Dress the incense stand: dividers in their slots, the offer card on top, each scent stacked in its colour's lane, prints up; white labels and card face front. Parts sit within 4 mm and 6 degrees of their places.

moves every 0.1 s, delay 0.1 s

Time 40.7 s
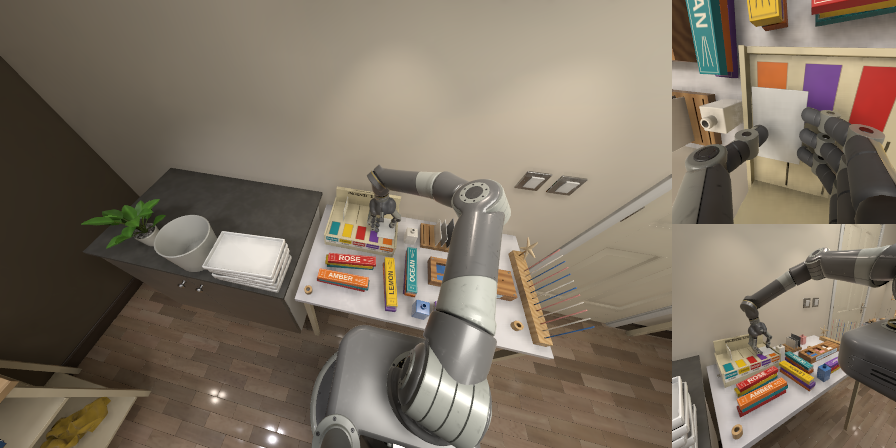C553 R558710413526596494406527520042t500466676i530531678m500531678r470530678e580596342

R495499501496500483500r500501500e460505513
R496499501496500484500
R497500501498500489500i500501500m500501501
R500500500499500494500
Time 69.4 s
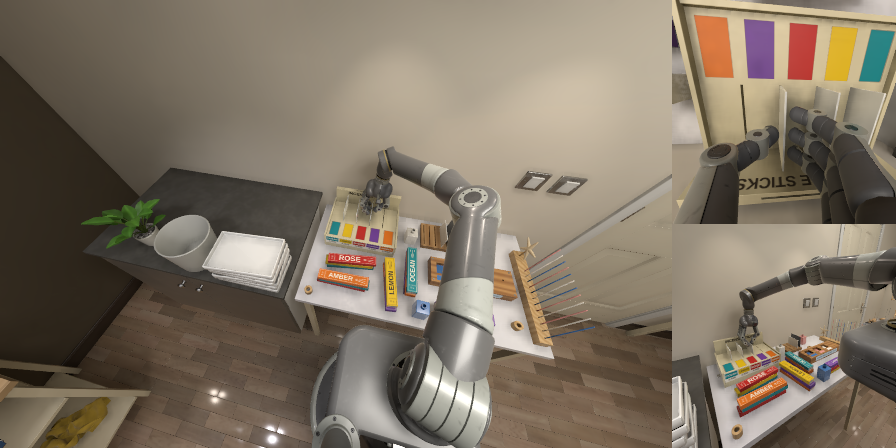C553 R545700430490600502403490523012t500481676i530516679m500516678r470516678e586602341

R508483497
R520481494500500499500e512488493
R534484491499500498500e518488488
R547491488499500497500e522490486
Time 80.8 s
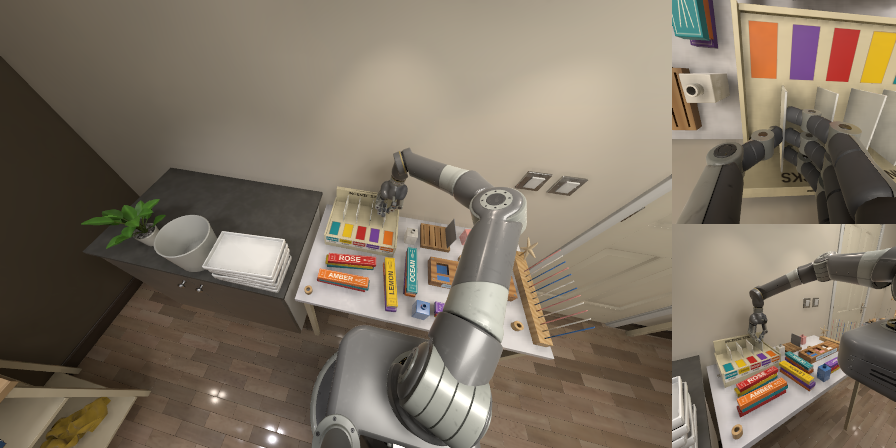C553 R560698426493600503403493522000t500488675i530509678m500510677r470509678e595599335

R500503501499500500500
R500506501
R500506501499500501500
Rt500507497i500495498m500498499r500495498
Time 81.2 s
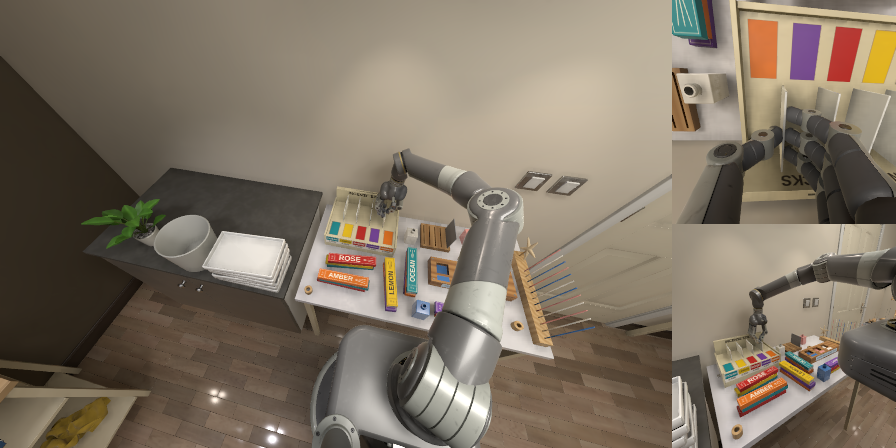C553 R560700427493600502403493522000t500488675i530509678m500510677r470509678e595600336

R500501500t500502499i500498499m500499500r500498499
Rt500499500i500501500m500501500r500501500
Rt500498500i500502500m500502500r500502500
Rt500497500i500503500m500504500r500503500
Rt500496500i500504500m500504500r500504500
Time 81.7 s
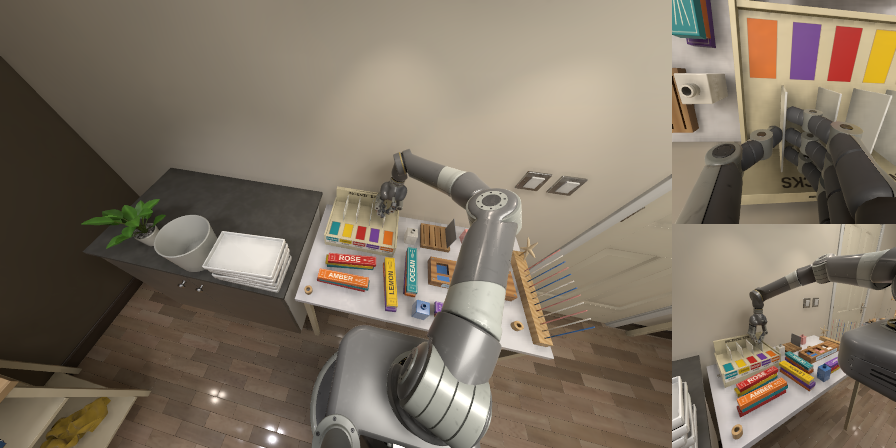C553 R560701427493600501403492522002t500486675i530511678m500511677r470511678e594601336

Ri500504500r500504500
Ri500504500m500502500r500504500
Rm500502500
Rt500499500
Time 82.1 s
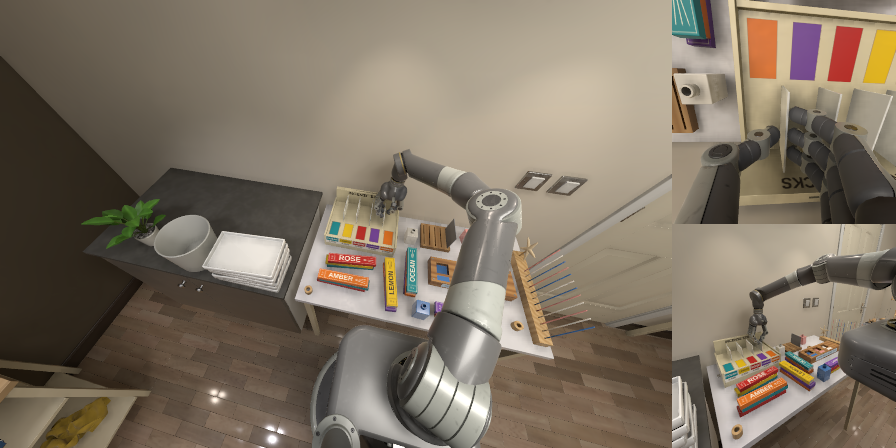C553 R560701427493600502403492522010t500482676i530516678m500515678r470516678e594601336

hold
hold
R500498500
R500496500
R501489498500503500500
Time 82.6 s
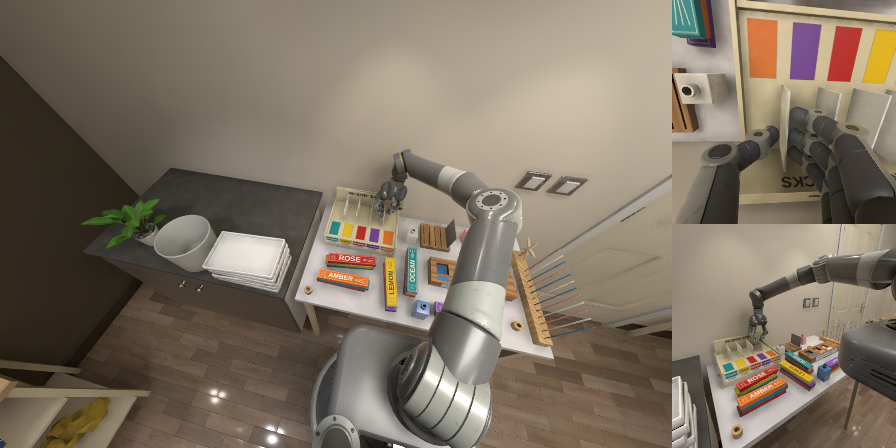C553 R560700427493600502403492522011t500482676i530516678m500516678r470516678e594600336

R502483495500507499500t500495500i500504500m500505500r500504500e507490493
R505482487500517499500t500487500i500513500m500513500r500513500
R508485481501527499500t500479500i500519500m500520500r500519500
R510490477501533499500t500474500i500521500m500522501r500521500
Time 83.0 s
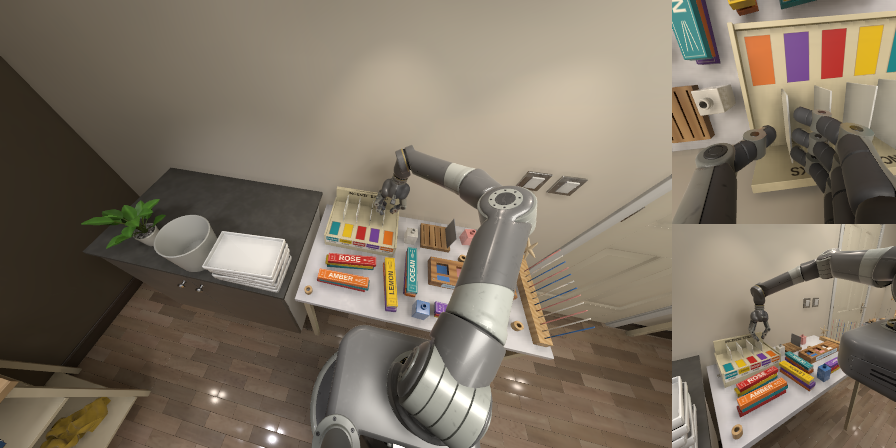C553 R563693422495600504411494546033t500471676i530527678m500528678r470528678e600593331

R510496474500536499500t500472500i500524500m500525501r500524500
R513500476500538499500t500472500i500528500m500528500r500528500e515485482
R517500478500541498500t500471500i500530500m500529500r500530500e513488484
R522500481499544498500t500480499i500524499m500523499r500524499e509489487
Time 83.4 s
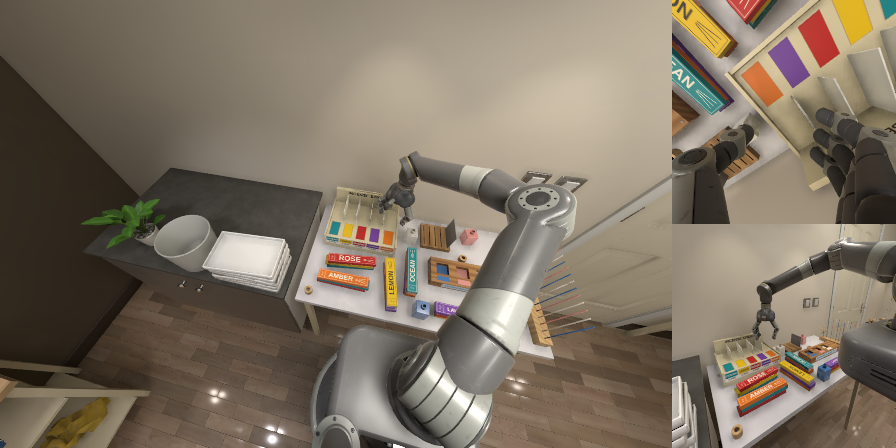C553 R569692411501600507452494587099t500439676i530560679m500561679r470560679e606585323

R526499486499545498500t500485499i500514499e506491490
R530500490499545498500
R533500492499545499500
R534500493499545499500e504498496
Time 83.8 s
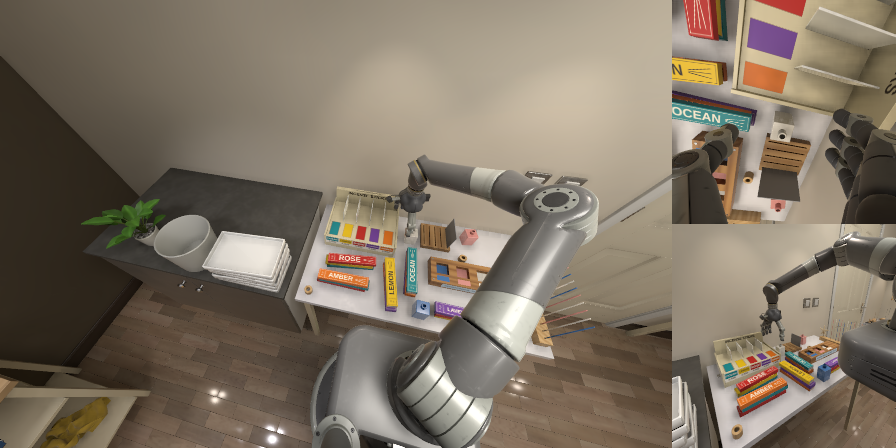C553 R582692406507600503519496598125t500425676i530574678m500574678r470574678e609582319

R533500492498545499500e504501497
R532500493498545499500e504503498
R533500493498545499500e505504497
R533500492498545499500e505504497
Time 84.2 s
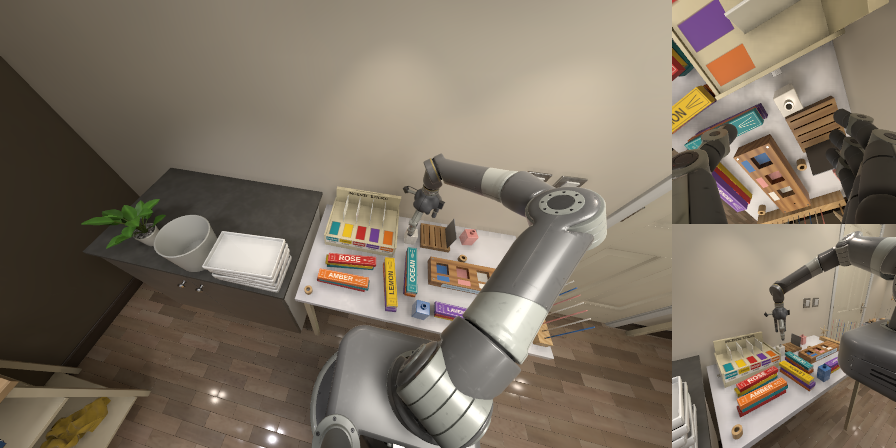C553 R595692403507600496572497569126t500424676i530574678m500574678r470574678e610582318

R534500492498545500500e506505497
R534500492498545500500e508507496
R534500493498545500500e509508495
R533500494498545501500e509509494
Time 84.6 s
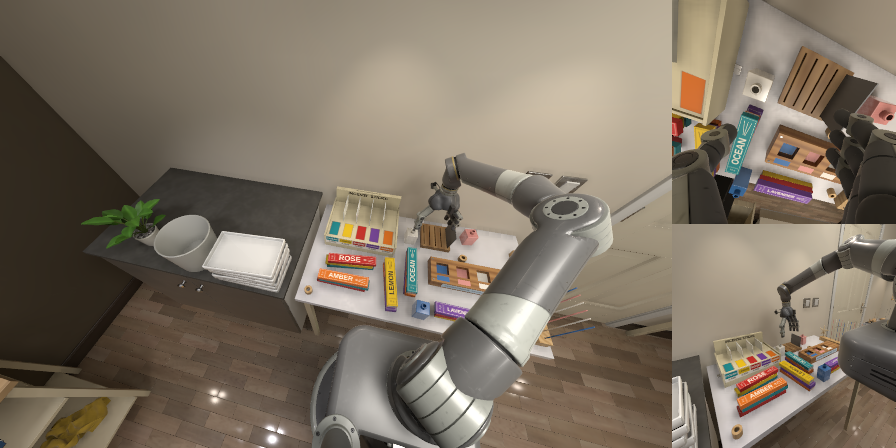C553 R612692399501599489600499497127t500424676i530574678m500574678r470574678e614586316

R533501495499544502500e510510495
R533503500499544501500e508513497
R532504506499545501500e506517501
R530506511499545502500e504521503
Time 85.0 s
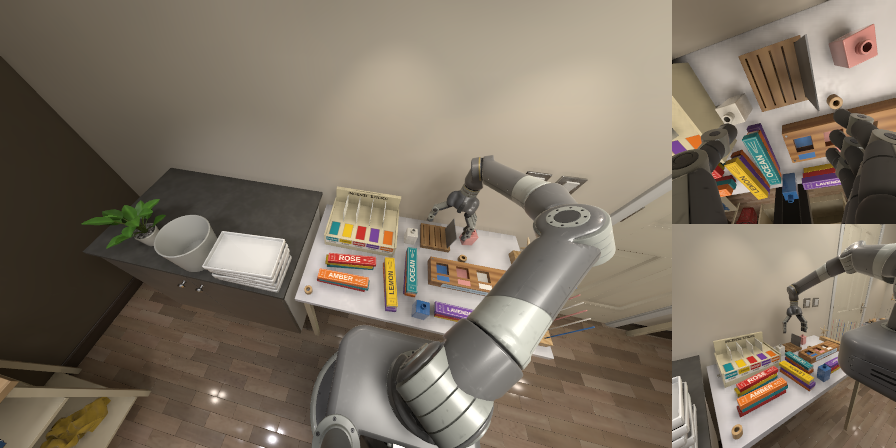C553 R624692399491599489580500440127t500424676i530574678m500574678r470574678e617589314

R530507513500545502500e503520503
R529508513501542501500e503519504
R526508512501538501500e502517503
R520508510501530501500e502515502
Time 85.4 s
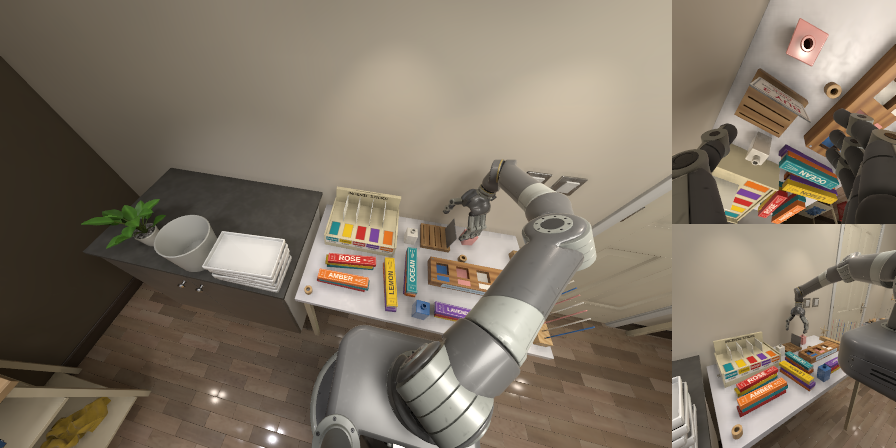C553 R638696405483599499518502402127t500424676i530574678m500574678r470574678e618601317

R512508506501518500500e503511500
R506506503500509499500
R503503501
hold
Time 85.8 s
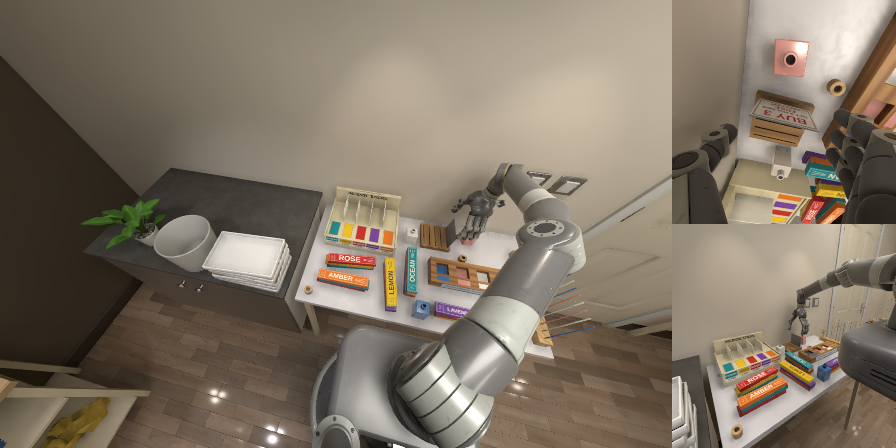C553 R642699407483598502499502400127t500424676i530574678m500574678r470574678e619605317

R500501500
hold
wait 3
R500501499501500501500
R501504499501500502500
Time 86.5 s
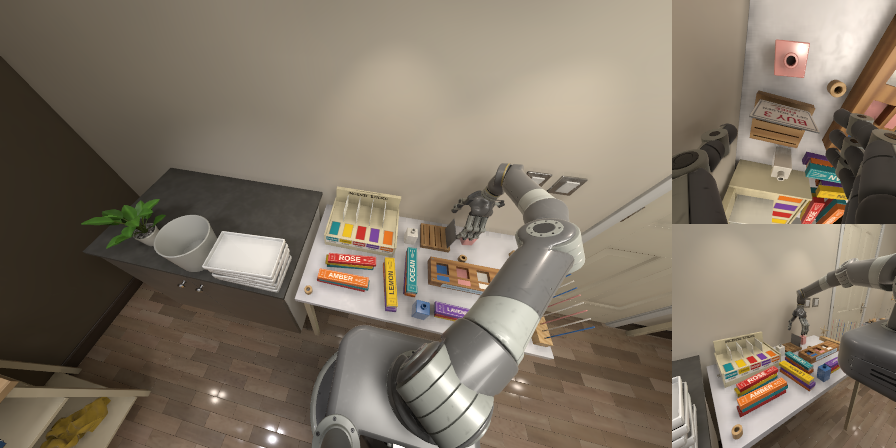C553 R642699407483599502500502400127t500424676i530574678m500574678r470574678e619605317

R504512498501500505500
R506518499501500507500
R505519499501501506500
R502517499501500503500
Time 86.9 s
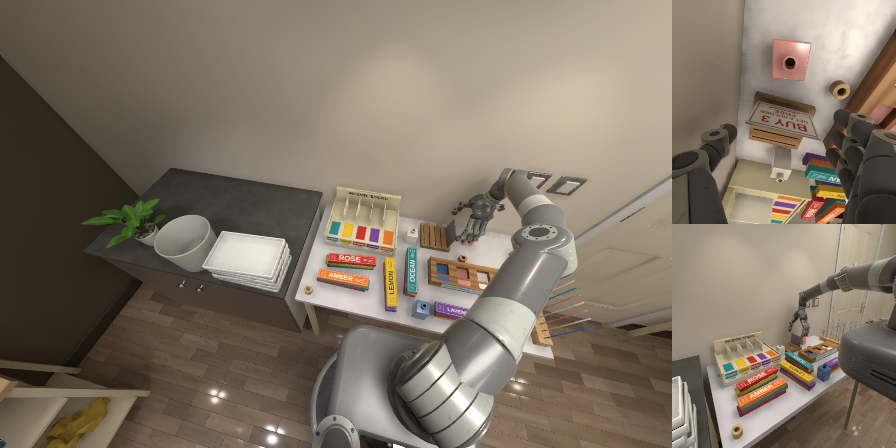C553 R644704407476597503499503400127t500424676i530574678m500574678r470574678e619611318

R500513499
R500511500
R500507501
R500504500
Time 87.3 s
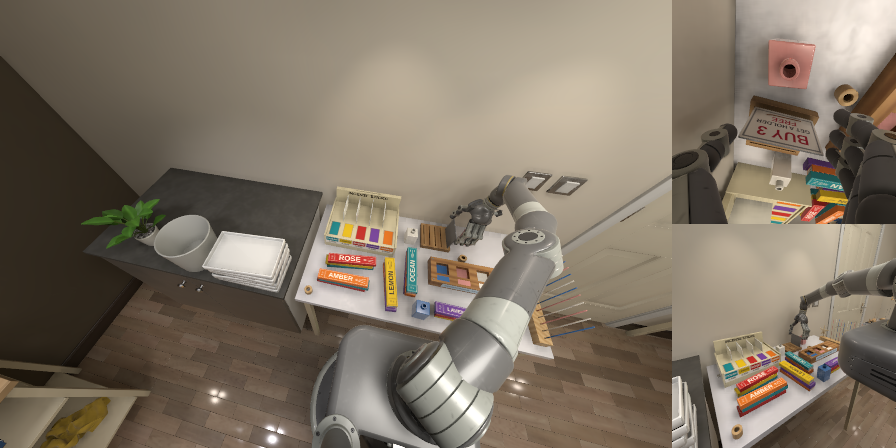C553 R644711406474596504499504400127t500424676i530574678m500574678r470574678e618617319

hold
hold
hold
Rt500506500i500496500m500495500r500495500
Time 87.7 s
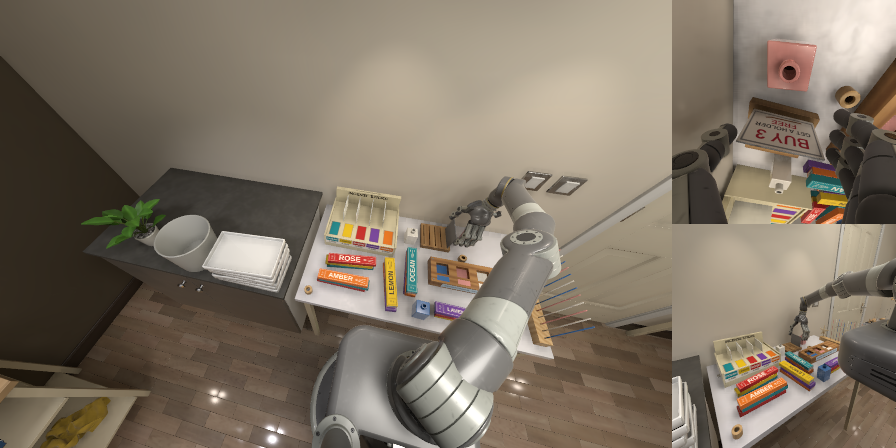C553 R644711406474596504499504400126t500424676i530574678m500574678r470574678e618617319

Rt500507500i500495500r500494500
Ri500495500m500495500r500494500
Ri500495500m500494500r500494500
Rt500497500i500499500m500499500r500499500
Rt500500501i500499501m500499501r500498501
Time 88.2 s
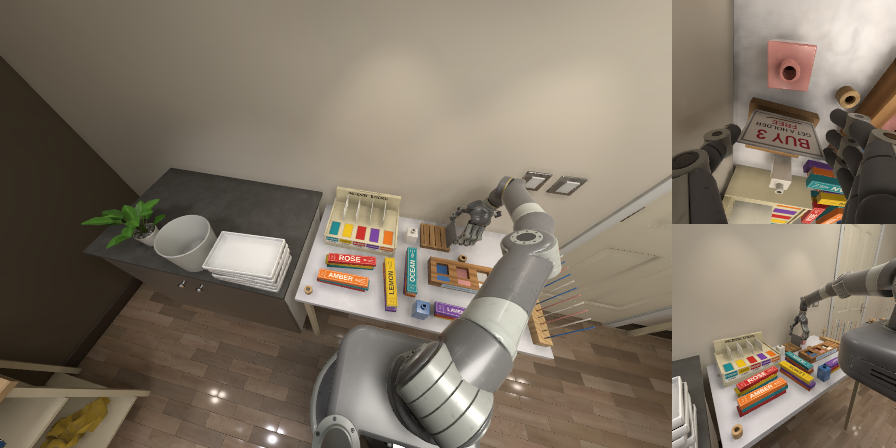C553 R644711406474596504499504400114t500429676i530567678m500567678r470567678e618617319

Rt500504502i500498501m500499501r500498501
Rt500507501i500495500m500496500r500495500
Rm500496500r500495500
Rm500497500r500495500
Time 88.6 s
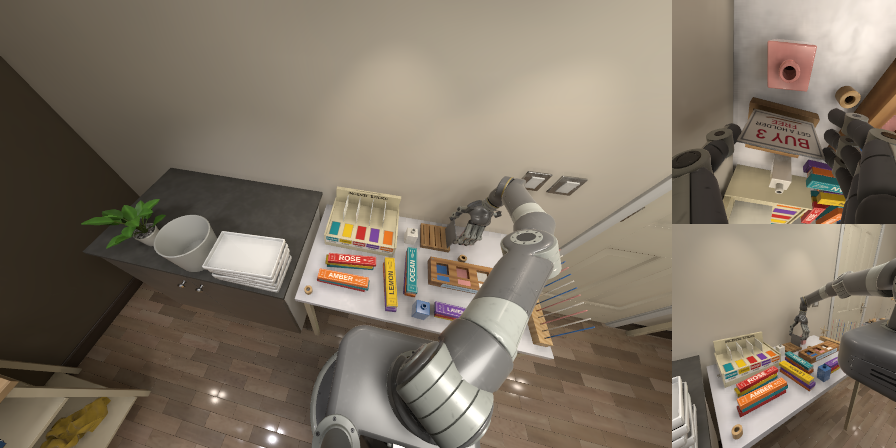C553 R644711406474596504499504400111t500430677i530564678m500565678r470567678e618617319

Rt500505500i500498500m500497500r500493500
Rt500506500
Ri500498500m500498500r500492501
R500499500i500498500m500498500
R500498500t500505500i500499500m500499500r500493501
R500496500t500504500
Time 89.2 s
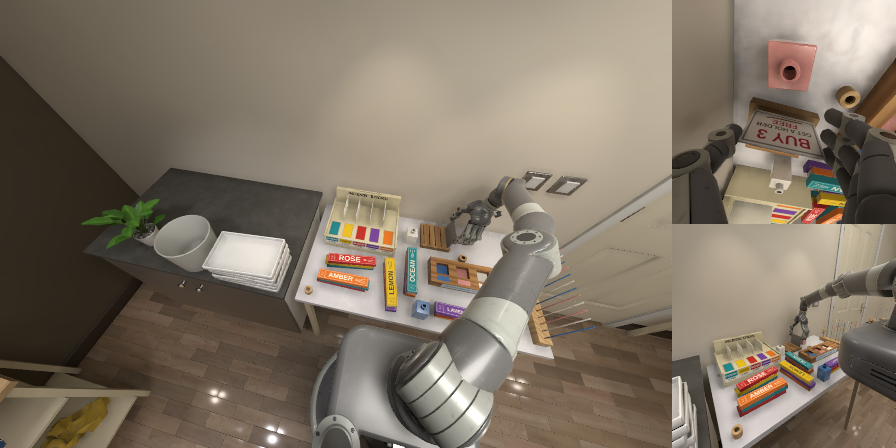C553 R644711406474596504499504400106t500431676i530561678m500561678r470567678e618617319

R501489500t500502500i500501500m500501500r500494500
R501480500
R500471499t500502500m500502500
R499468500i500501500
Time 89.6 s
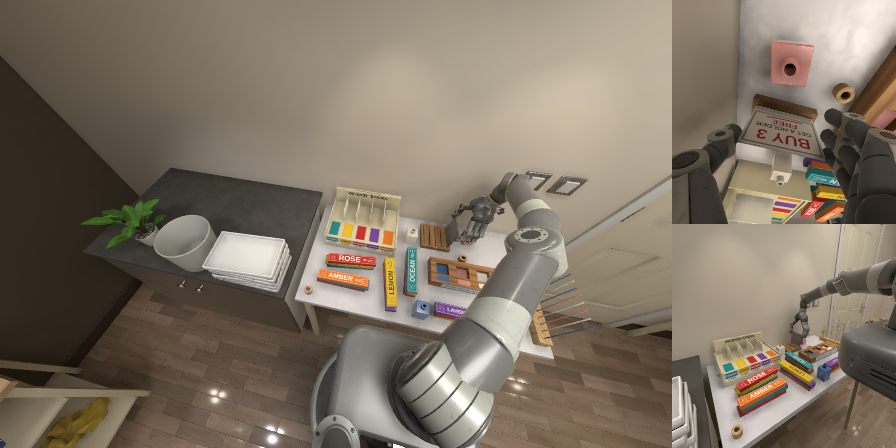C553 R644703406474596504499504400108t500430676i530562678m500561678r470567677e619611318

R499477500t500502501r500495501
R499489500i500501500
R499496500i500501500
Rt500502500
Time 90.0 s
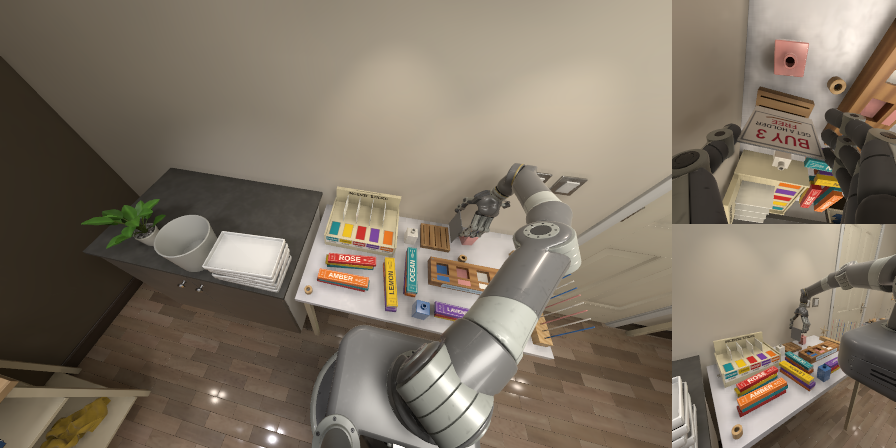C553 R644696406474596504499504400110t500429676i530562678m500562678r470566678e619607317

R500500500t500504500
Rt500505500i500499500m500499500r500495500
R500500500r500494500
R499499500
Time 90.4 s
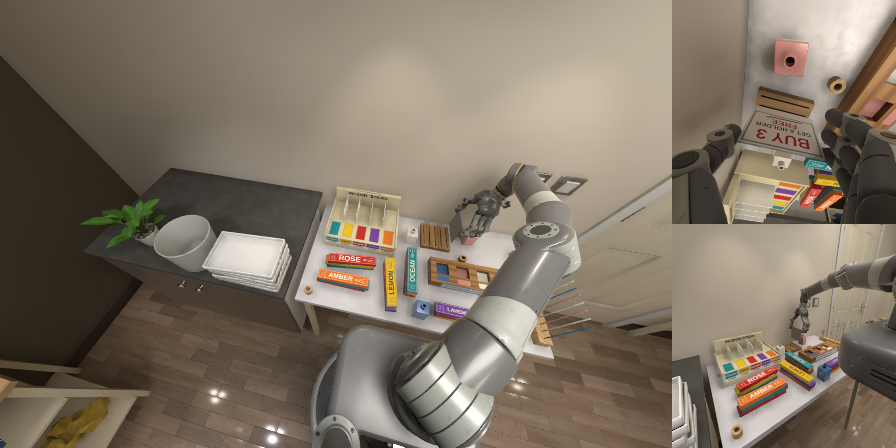C553 R644696406474596504499504400108t500430676i530562678m500562678r470566678e619607317

R498496499500497500500
R496489497500489500500t500503501r500495501e499497500
R493480494500480500500i500501500m500501500
R488469491500469500500t500502501
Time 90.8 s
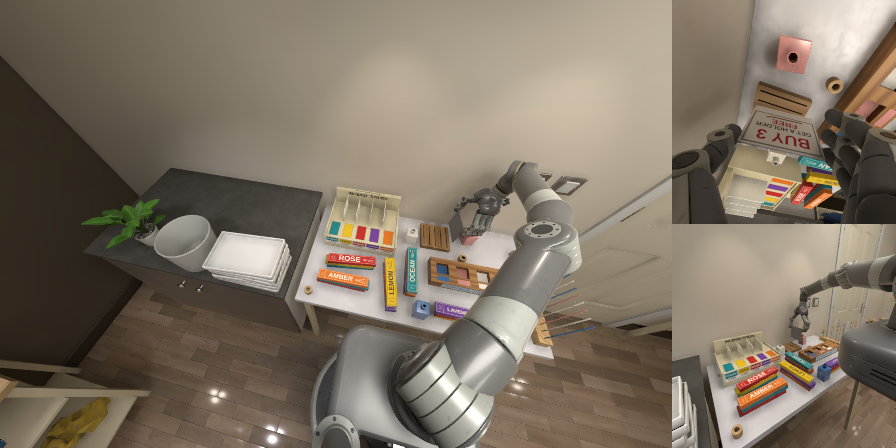C553 R642691405474596500516504401108t500430676i530562678m500562678r470567678e618605318

R484461489500460499500t500502500
R482457488500456499500t500503500
R481457487500455500500t500505500i500499500m500499500r500494500e489469500
R479461490500455500500e488470499
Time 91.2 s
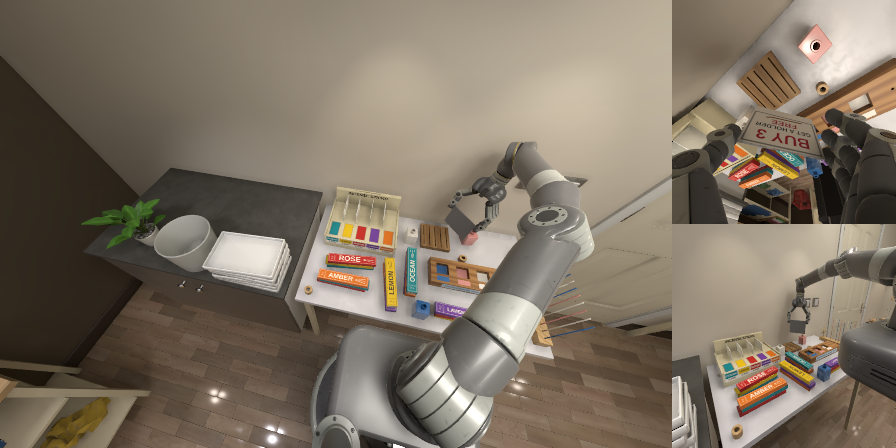C553 R636676400479597488566505425109t500430676i530563678m500562678r470566678e615595319

R475466494500454500500e485470500
R466476502500454500500e482476506
R460487509500455500500t500503501r500494501e480483510
R456495515500455500500t500502500i500501500m500501500r500495501e479488513
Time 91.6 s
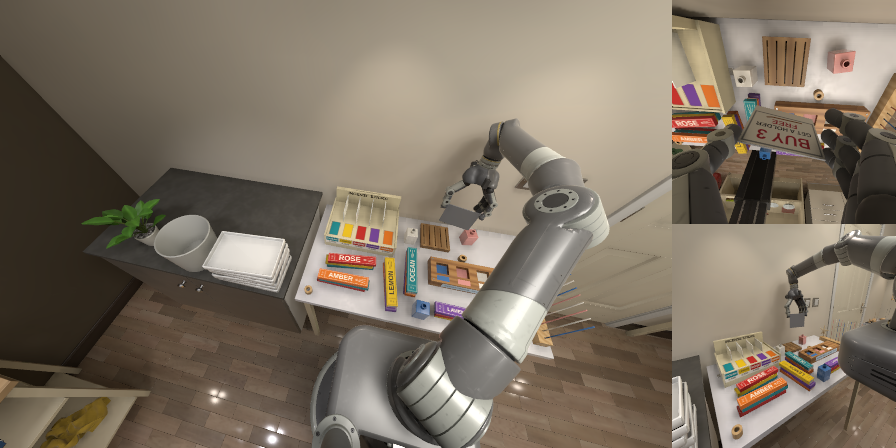C553 R621662400494597478600505495108t500430676i530562678m500562678r470567678e607580320

R454499517500455500500e479491513
R453500517500455501500t500502500
R454500517500456501500
R454500517501456501500t500503500r500495500
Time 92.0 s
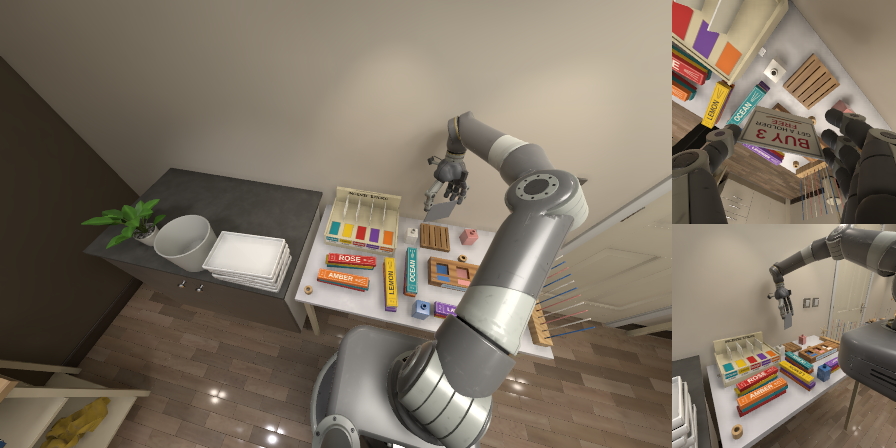C553 R601662407509597479580506560109t500430676i530563678m500562678r470566678e597576325

R453499517501455501500t500504501e484493507
R453499516500455501500e485496507
R453500517500456501500e484496507
R454500517500456502500m500499500e485496506
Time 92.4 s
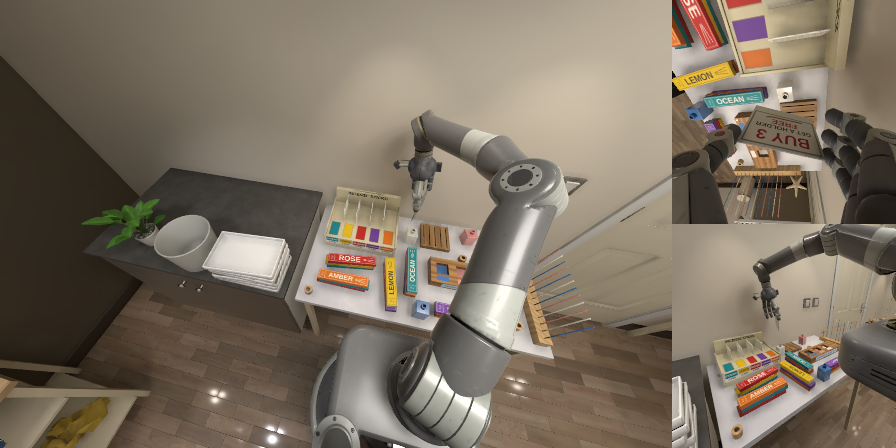C553 R580662415519598490522506597109t500430676i530563678m500562678r470566678e590574329

R455499517500455502500i500499500r500494500e487498506
R455500517500455501500r500494501e488500506
R455500517500455501500e488501506
R457500518500456501500e488503507
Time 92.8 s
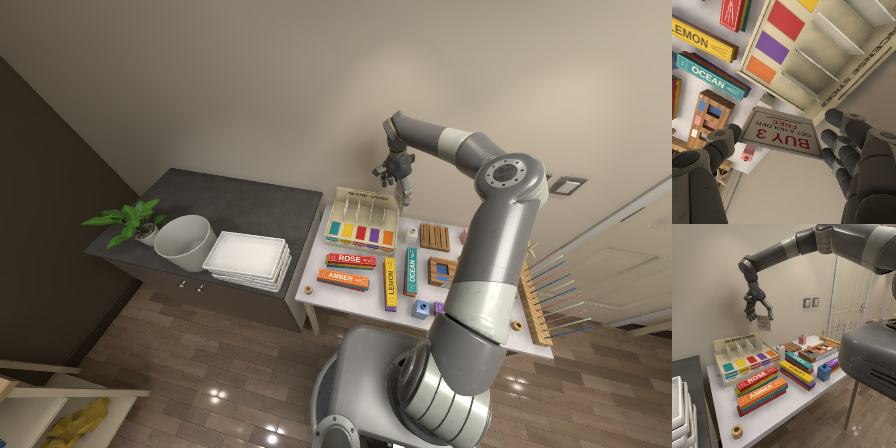C553 R560662423520598503454507589109t500430676i530562678m500562678r470566678e583573332

R460500520500456501500e488507509
R467500527499456501500e487512511
R474500533499457501500e486517513
R481502535500461501500e485520515
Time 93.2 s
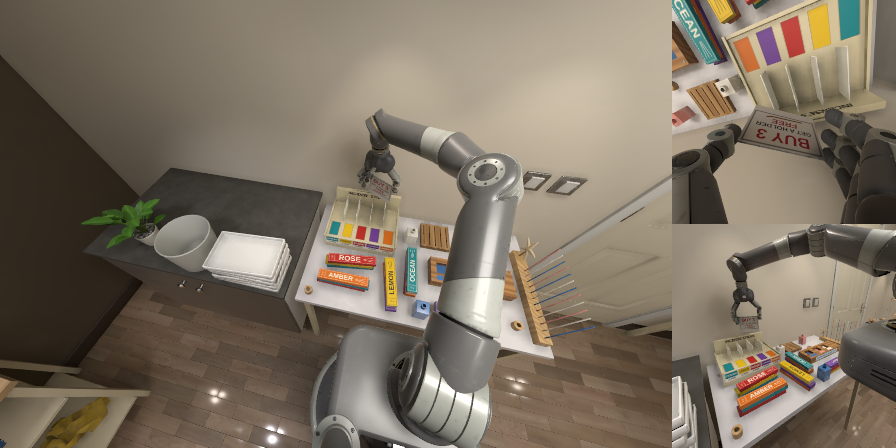C553 R546662433514598512412507547109t500430676i530562678m500562678r470566678e579577336

R487505533500465500500e485524514
R493509525501475500500e489520511
R496513515501486500500
R499511506501494500500
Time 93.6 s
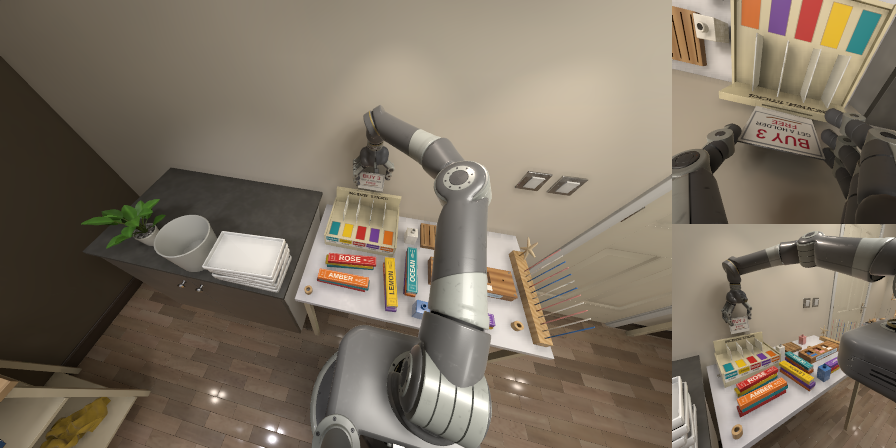C553 R540666446507598517400506502109t500430676i530562678m500562678r470566678e571587342

R500508501
hold
R501501500
R501500500500499500500
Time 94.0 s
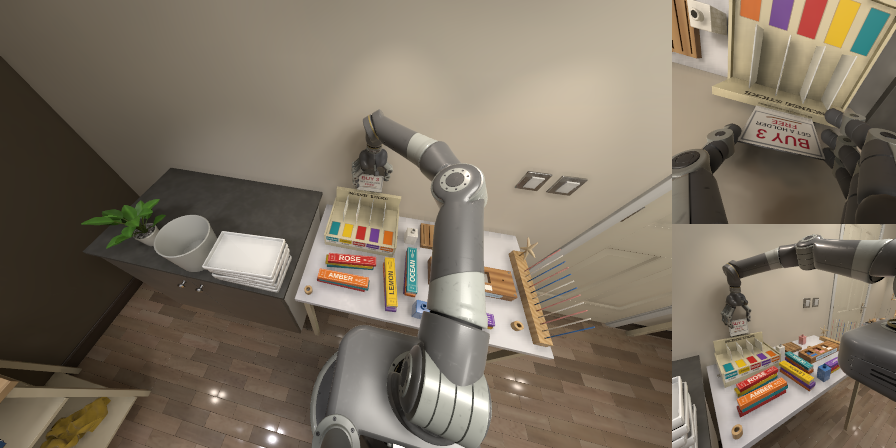C553 R540668446506598517400507500109t500430676i530562678m500562678r470566678e571589343

hold
hold
hold
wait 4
R500501499
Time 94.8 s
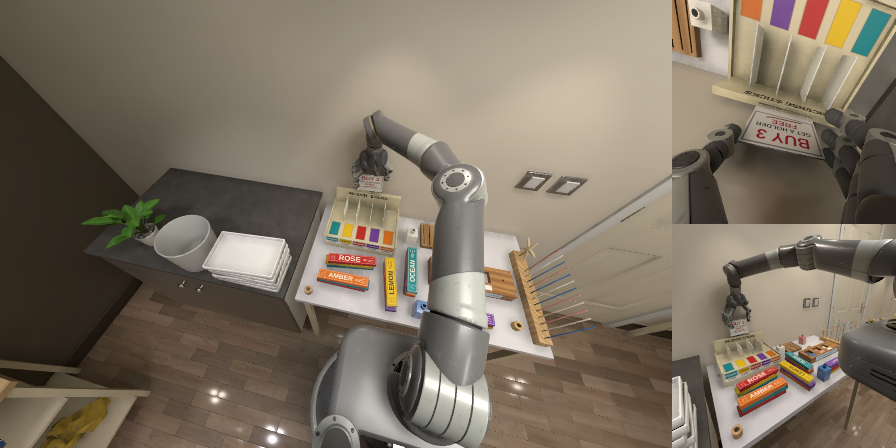C553 R540668446506598517400506500109t500430676i530562678m500562678r470566678e571589343

R500502499
R500503500
R500505500
R500506500
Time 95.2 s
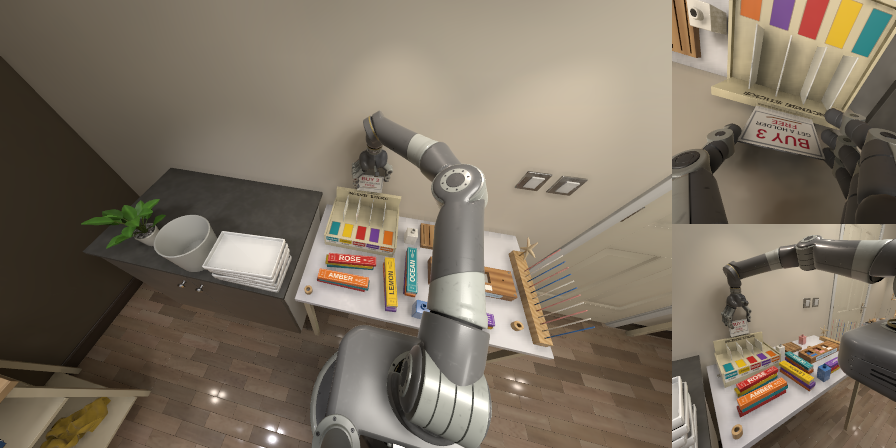C553 R540670446506598517400506500109t500430676i530562678m500562678r470566678e571589343

R499504500
R498502500
R498501500
R498501500
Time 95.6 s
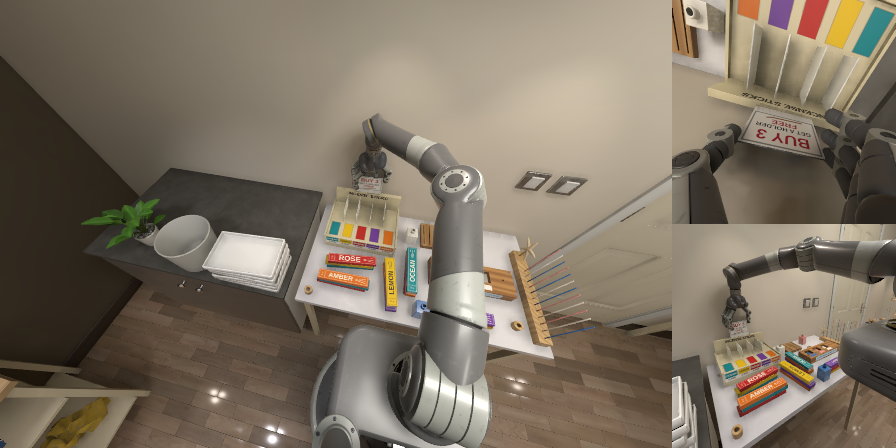C553 R540671446506598517400507500109t500430676i530562678m500562678r470566678e571590343

R501503500501500502500
R503504500501500504500
hold
hold
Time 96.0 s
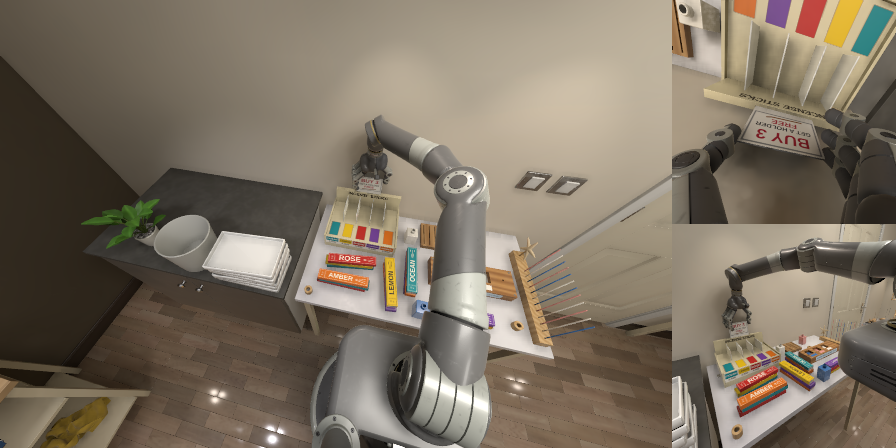C553 R540673446503598518400503500109t500430676i530562678m500562678r470566678e573591343

hold
hold
R501503499500500501500
R501506499
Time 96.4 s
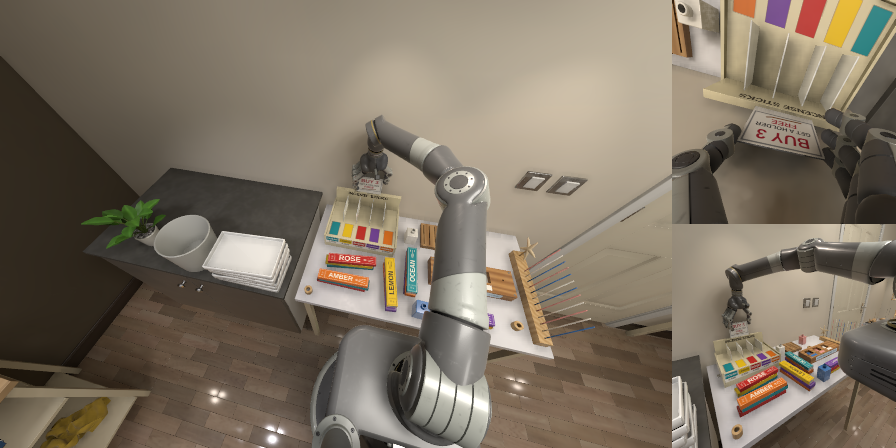C553 R540673446503598518400503500109t500430676i530562678m500562678r470566678e574591343

R501505499
R501503500t500503500r500496500
Rt500501500r500499500
R501500500t500499500i500501500m500501500r500501500
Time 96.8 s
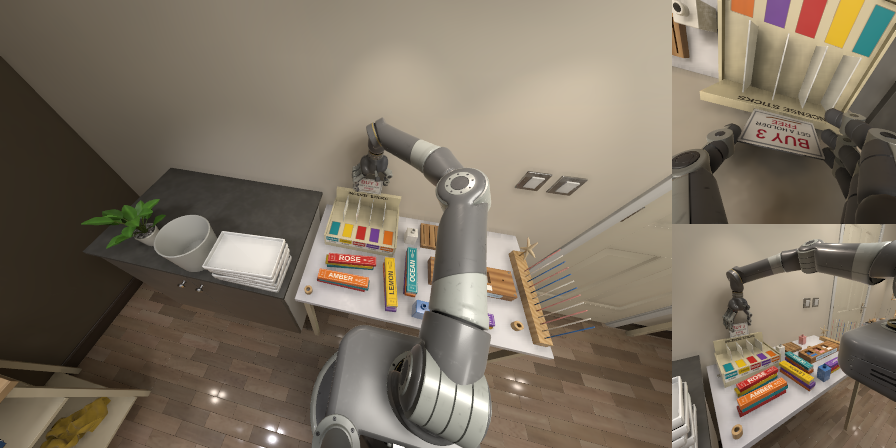C553 R541675446502598518400502500109t500430676i530562678m500562678r470566678e575591343

R502500500t500498500i500503500m500503500r500502500
Rt500496500i500504500m500504500r500503500
Rt500495500i500505500m500505500r500504500
Ri500508500m500508500r500505500
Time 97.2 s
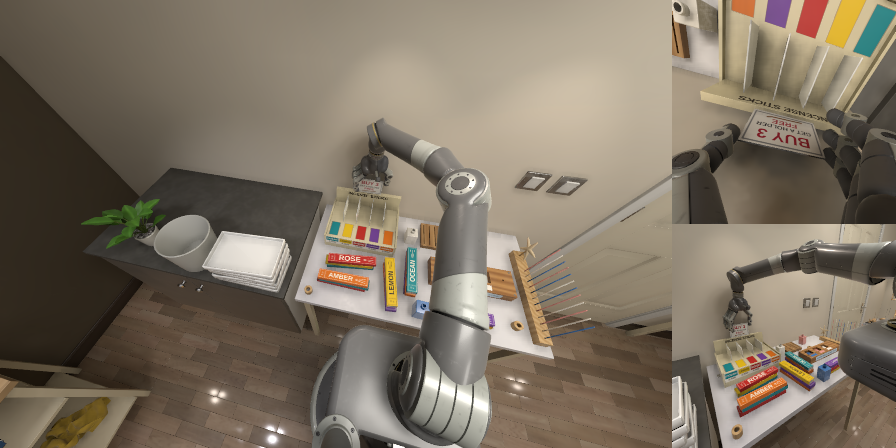C553 R541675446502598518400502500116t500426676i530566678m500566678r470570678e575592343

Rt500498500r500503500
hold
hold
R499500500
Rt500501500
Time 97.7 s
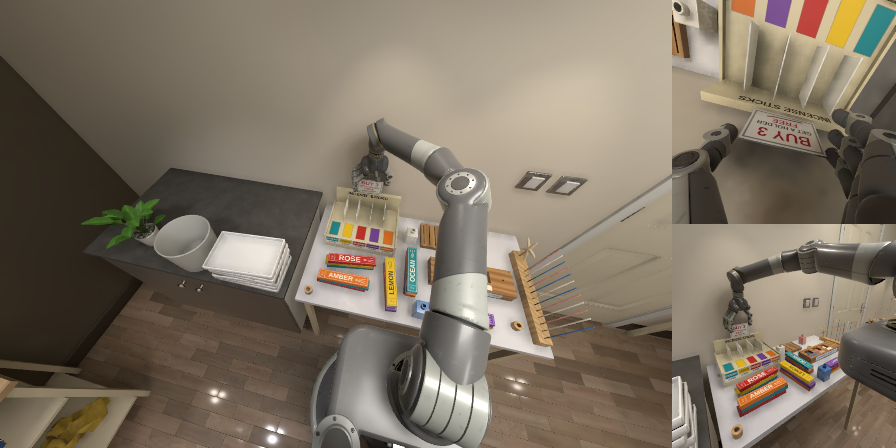C553 R541675446502598518400502500124t500425676i530572678m500572678r470572678e575592343

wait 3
R500499499
R500497499
R500490496
R500485491t500504500i500497500m500497500r500496500
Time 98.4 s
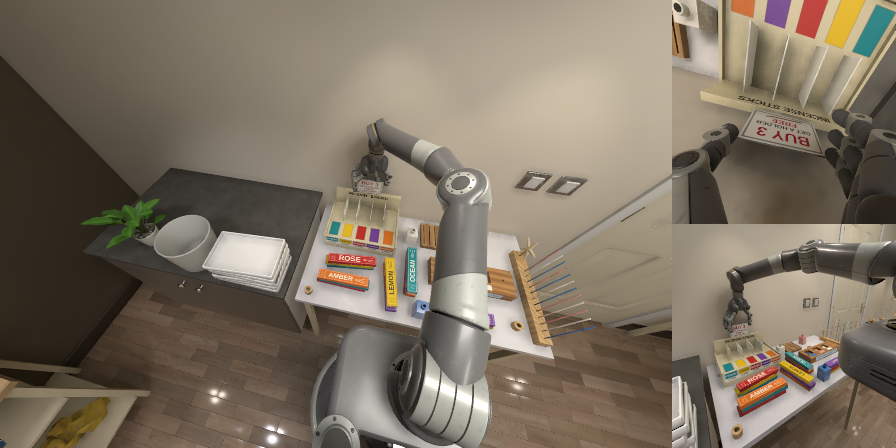C553 R541674446502598518400502500123t500426676i530572678m500572678r470572678e575590342

R504485479499501501500t500512500i500489500m500489500r500488500e519484488
R509490468498502501500i500489500m500489500r500488500e528481482
R516502456497503501500t500509500i500489500m500489500r500488500e537482476
R520513448496503502500t500505500i500489500m500489500r500488500e541485472
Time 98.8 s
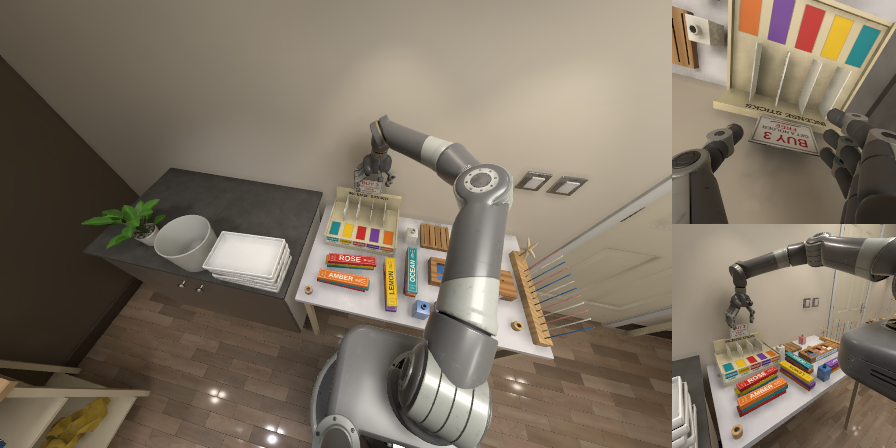C553 R543669435502599517400502502103t500435676i530562678m500562678r470561678e587582334

R523520444496503502500t500504500i500488500m500489500r500488500e541489470
R525522442496503502500t500506500i500488500m500489500r500488500e540492468
R525523442495504502500t500509500i500488500m500488500r500488500e537494468
R524523442495504503500t500510500i500488500m500488500r500488500e534496468
